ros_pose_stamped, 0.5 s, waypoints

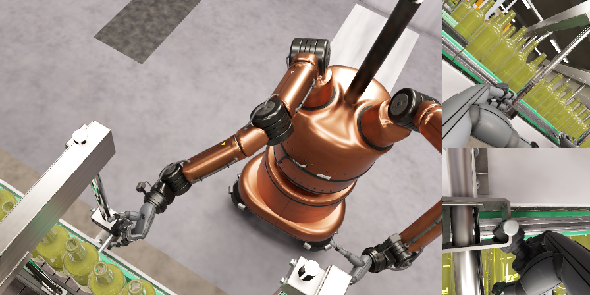R 790 -347 996, 75 -53 40, 67 59 -46, 31, tips 13 9 105, 13 69 106, 5 36 62, -9 34 55. L 569 148 1012, 23 -96 15, -97 -23 1, 81, tips 13 10 103, 18 -89 104, 3 -89 105, -11 -90 102. Camera 1018 -32 2102, -46 -17 -87, -51 85 10
right_pose: {position: {x: 0.7898, y: -0.3469, z: 0.9956}, orientation: {x: 0.027, y: 0.548, z: -0.453, w: 0.702}}
right_gripper: {position: 0.0312}
right_thumb: {thumb_x: 0.0127, thumb_y: 0.0092, thumb_z: 0.1048}
right_index: {index_x: 0.0129, index_y: 0.0695, index_z: 0.1055}
right_middle: {middle_x: 0.0053, middle_y: 0.0365, middle_z: 0.0621}
right_ring: {ring_x: -0.0086, ring_y: 0.0336, ring_z: 0.0554}
left_pose: {position: {x: 0.5694, y: 0.1477, z: 1.0116}, orientation: {x: 0.515, y: -0.403, z: 0.592, w: 0.471}}
left_gripper: {position: 0.0806}
left_thumb: {thumb_x: 0.0126, thumb_y: 0.0103, thumb_z: 0.1033}
left_index: {index_x: 0.0178, index_y: -0.0890, index_z: 0.1043}
left_middle: {middle_x: 0.0033, middle_y: -0.0895, middle_z: 0.1053}
left_ring: {ring_x: -0.0106, ring_y: -0.0901, ring_z: 0.1021}

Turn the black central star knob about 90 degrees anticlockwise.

right_pose: {position: {x: 0.7961, y: -0.3554, z: 0.9945}, orientation: {x: 0.025, y: 0.548, z: -0.453, w: 0.703}}
right_gripper: {position: 0.0243}
right_thumb: {thumb_x: 0.0127, thumb_y: 0.0138, thumb_z: 0.1048}
right_index: {index_x: 0.0129, index_y: 0.0647, index_z: 0.1055}
right_middle: {middle_x: 0.0054, middle_y: 0.0366, middle_z: 0.0624}
right_ring: {ring_x: -0.0086, ring_y: 0.0336, ring_z: 0.0555}
left_pose: {position: {x: 0.5693, y: 0.1486, z: 1.0116}, orientation: {x: 0.514, y: -0.403, z: 0.592, w: 0.471}}
